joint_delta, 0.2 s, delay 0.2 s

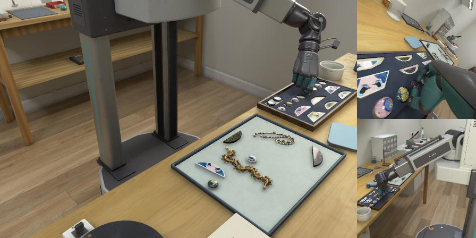R joints -39 64 72 -40 -75 112, 509 221 763, 2 -3 -100, 51 -86 4, 3, tips 18 30 104, 18 65 105, 7 32 71, -8 29 65, -17 30 57. Torso joints 697. Base. Camera 895 -716 1234, -62 57 -53, 67 74 0

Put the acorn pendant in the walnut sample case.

R504501499499502497503t500500500i499501500m500502512r499503511l500501510 B500500500
